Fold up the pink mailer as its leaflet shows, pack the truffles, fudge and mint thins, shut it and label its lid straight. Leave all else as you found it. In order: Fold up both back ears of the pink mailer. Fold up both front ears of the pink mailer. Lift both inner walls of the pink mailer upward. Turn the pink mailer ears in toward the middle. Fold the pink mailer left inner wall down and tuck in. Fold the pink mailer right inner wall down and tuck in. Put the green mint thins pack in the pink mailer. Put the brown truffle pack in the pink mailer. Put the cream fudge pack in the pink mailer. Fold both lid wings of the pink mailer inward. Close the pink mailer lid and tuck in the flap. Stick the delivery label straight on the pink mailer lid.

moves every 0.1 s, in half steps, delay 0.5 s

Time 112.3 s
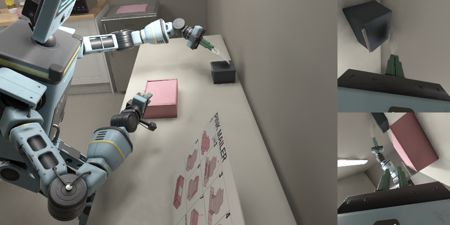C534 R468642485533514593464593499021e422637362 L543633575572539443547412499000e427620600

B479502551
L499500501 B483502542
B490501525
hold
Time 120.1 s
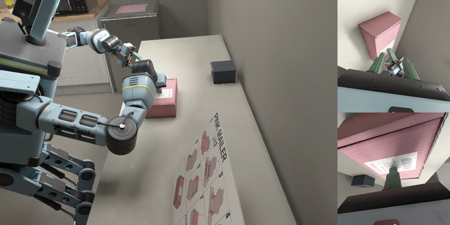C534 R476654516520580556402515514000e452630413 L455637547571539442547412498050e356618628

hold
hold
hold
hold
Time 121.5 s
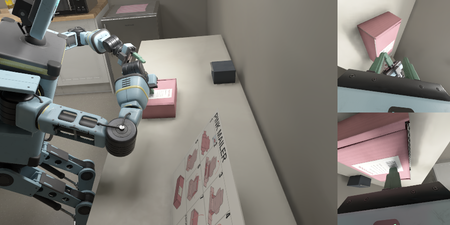C534 R467654516520580557402515514000e451631412 L455637547571539441547412498050e356618628

R500460417500500500540
R500460408500500500529
R500460408
R500460408
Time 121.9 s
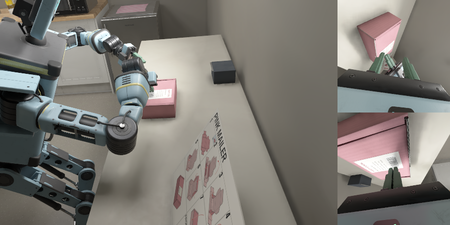C534 R467650514520580556402514514009e452629412 L455637547571539441547412498050e356618628

R500460408
R500464414e461470426
R499478448
hold
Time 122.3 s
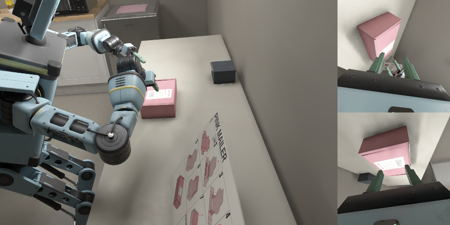C534 R467640496520580556402515514060e449625397 L455637547571539441547412498050e356618628

hold
hold
hold
hold
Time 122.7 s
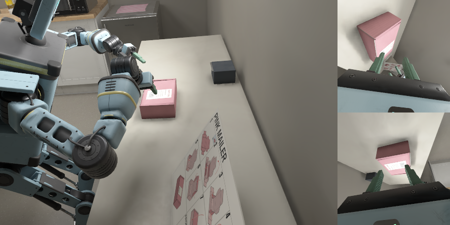C534 R467632477520580556402515515060e442619379 L455637546571539441547412498050e356618628

R500500500
hold
hold
hold
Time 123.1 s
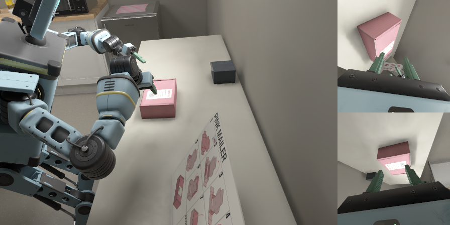C534 R467632477520580556402514514060e441618377 L455637547571539441547412498050e356618628

hold
hold
hold
hold
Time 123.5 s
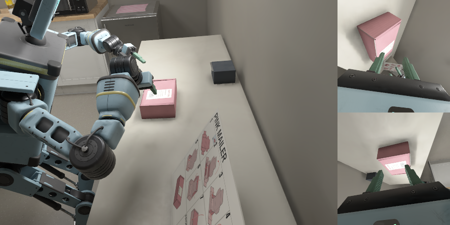C534 R467632477520580556402514514060e441618377 L455637547571539441547412498050e356618628

hold
hold
hold
hold
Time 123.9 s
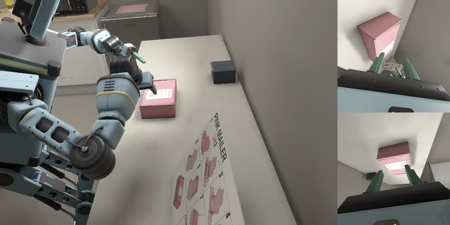C534 R467632477520580556402514514060e441618377 L455637547571539441547412498050e356618628

done
